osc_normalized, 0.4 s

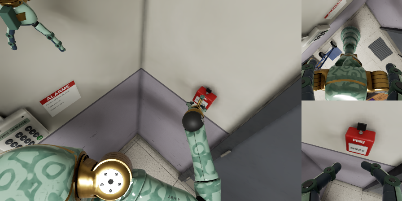R 293 -476 1399, 71 -40 -58, -45 -89 7, 24, tips 0 -19 96, 0 17 97. L 249 -14 1709, 0 0 -100, 0 -100 0, 83, tips 0 50 96, 0 -49 97. Camera -66 -221 1989, 54 -10 -84, -5 -100 8

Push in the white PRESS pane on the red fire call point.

[0.051, -0.033, -0.053, -0.012, 0.004, -0.070, 0.38, 0.000, 0.000, 0.000, 0.000, 0.000, 0.000, -0.003, 0.002, 0.001, 0.000, 0.000, 0.000, -1.00, 0.000, 0.000, 0.000, 0.000, 0.000, 0.000]
